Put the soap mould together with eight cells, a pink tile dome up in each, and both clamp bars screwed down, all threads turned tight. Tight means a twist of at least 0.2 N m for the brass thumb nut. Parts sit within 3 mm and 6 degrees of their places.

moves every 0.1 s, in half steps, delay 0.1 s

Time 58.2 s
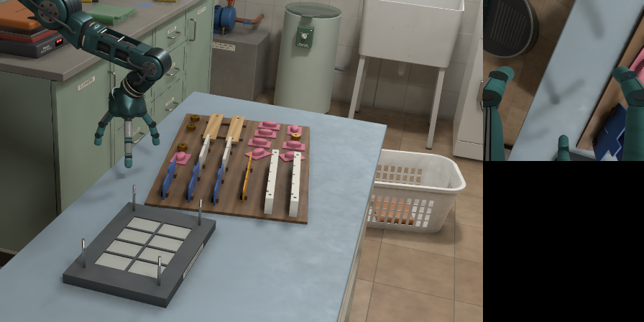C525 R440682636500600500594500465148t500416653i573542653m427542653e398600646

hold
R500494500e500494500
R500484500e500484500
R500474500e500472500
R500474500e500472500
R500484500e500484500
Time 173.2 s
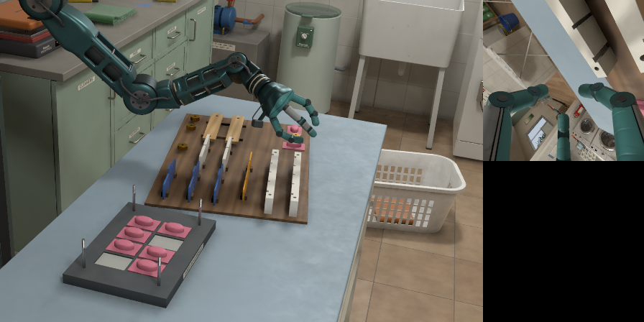C525 R554668653575566493476537590050t500467653i529517653m471517652e445658670

R504506573460444537500
R500506569464444539500
R499508566468444544500
R495514564471444546500
R493518564475442547500
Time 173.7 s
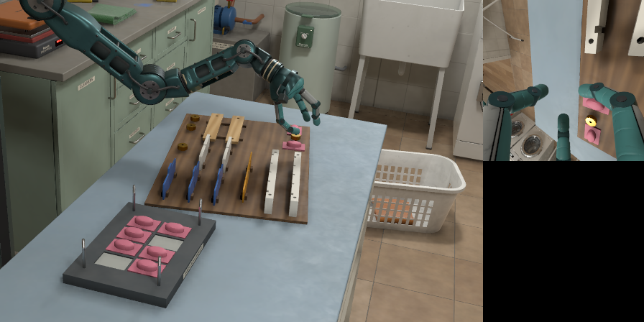C525 R554671672548588500424541551050t500467653i529517653m471517652e451650674

R490528559479442550500
R491536553483446550500
R490546539490460545500
R491550523493476533500
R493534509497490520500
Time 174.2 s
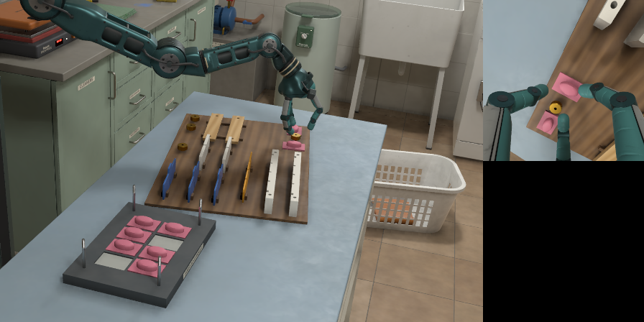C525 R550681684509600499401509511050t500467653i529517653m471517652e462632678

hold
hold
hold
R498522498
R498542498
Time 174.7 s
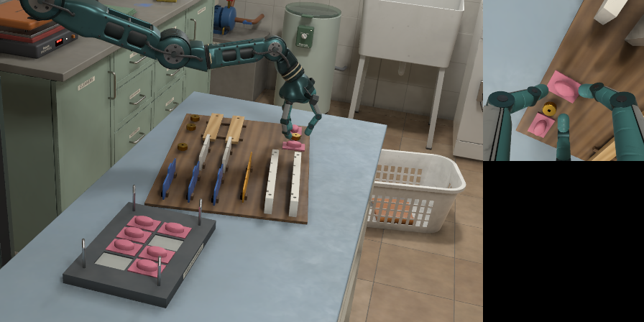C525 R550684684506600499401506510050t500467653i529517653m471517652e463629678

R498550498500498500500
R502536500
R500522500
hold
hold
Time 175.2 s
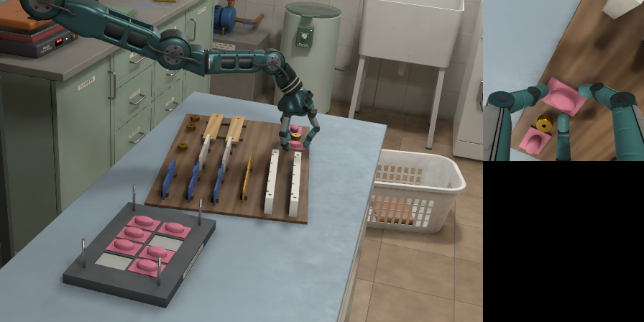C525 R549692684506600499401506509050t500467653i529517653m471517652e463630677

R500502500
R500504500
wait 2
Rt500505500i496498500m504498500
hold
Rt500505500i496497500
Rt500505500i496497500m504498500
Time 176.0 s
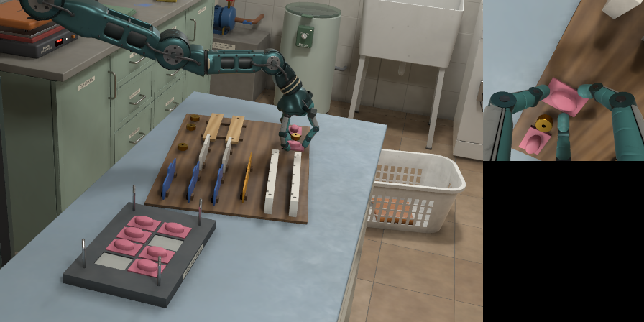C525 R549692684506600499401506509045t500470653i527516652m473516652e463630677

Rt500506500i499500500m499500500
Rt500505500
Rt500502499i497498499m503498499
Rt500504498i492495497m508495498
R498498500i491495497
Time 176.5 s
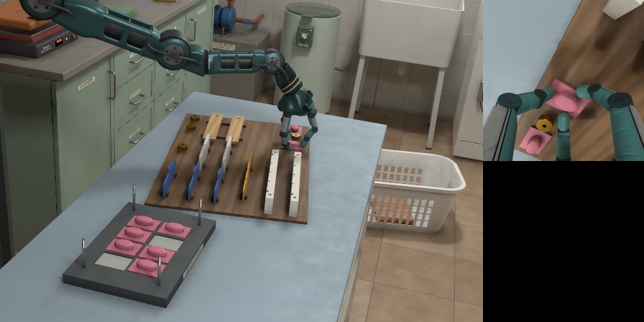C525 R550692684507600499401507509040t500475653i525515653m474515652e463630677

R498486500t500505498m507496498
R500466500m507496497
R500446500
R500450500
R500472500
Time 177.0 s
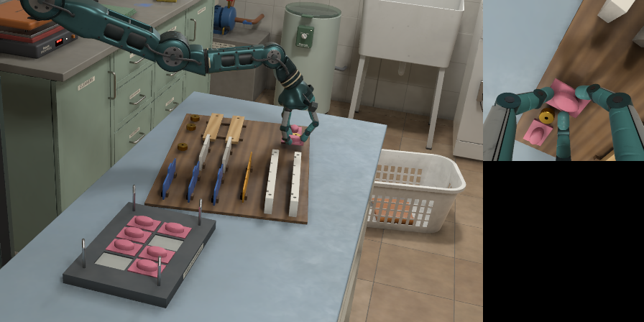C525 R550684684507600499401507509038t500475652i524514652m475514652e463630677

hold
hold
hold
R502476488503512494500
R506454473504526486500
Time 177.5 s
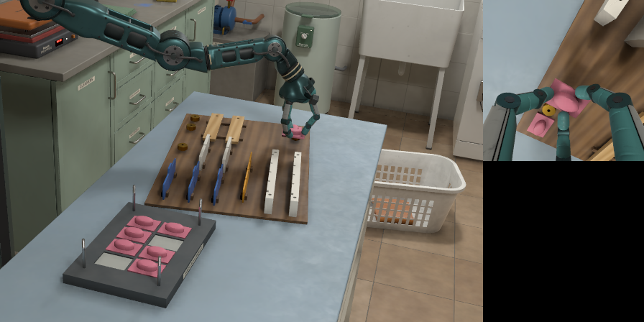C525 R550682684506600499401506510038t500475652i524514652m475514652e463631677

R509450449507546479500
R508460428510562475500
R508470416514572474500
R508478416516574474500
R504486416517574476500
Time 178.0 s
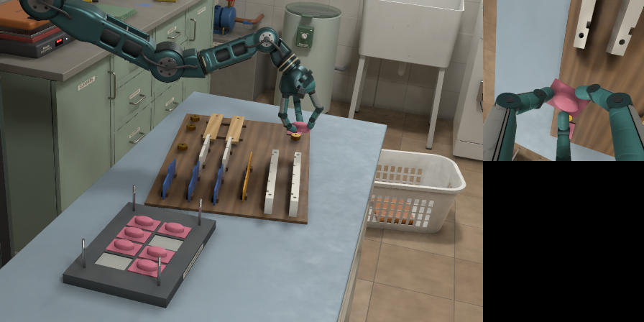C525 R552671668527596500420522556038t500475652i525514652m475514652e459638672

R502492415519574476500
R498494415522574475500
R496496415524572475500
R494498414526572475500
R492498414528570476500
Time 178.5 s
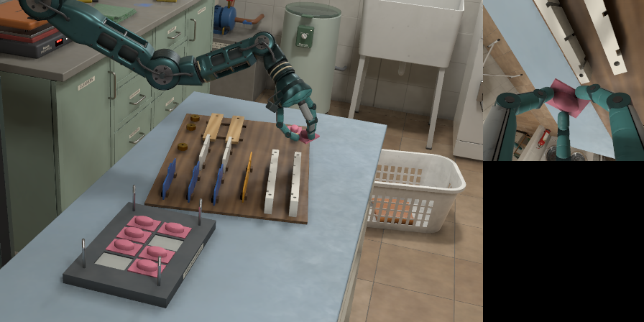C525 R552669645546589495477518596038t500475652i525514652m475514652e459640665

R488498411530570474500
R486500411532570474500
R482502413534568474500
R480500414534568474500
R476502412536568475500
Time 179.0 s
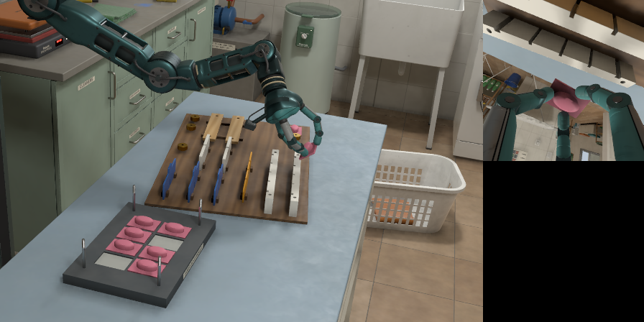C525 R549669622560579485539488591038t500475652i525514652m475514652e459638655

R474500414538566475500
R470500413540564475500
R466498414540564475500
R462500414540564477500
R459500416542564478500
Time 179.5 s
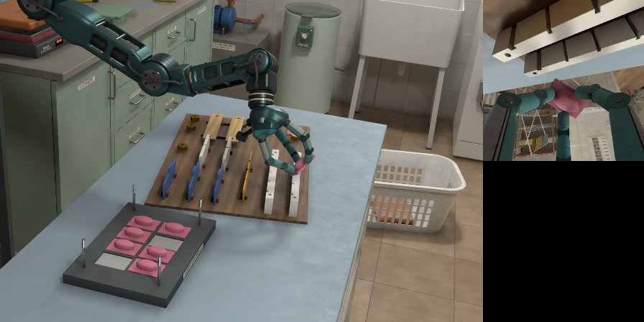C525 R542669599565572474574450545037t500477652i525514652m475514652e457635641

R455500417544564476500
R453498419544564476500
R449500420544564478500
R448500422544562478500
R444500425544562478500
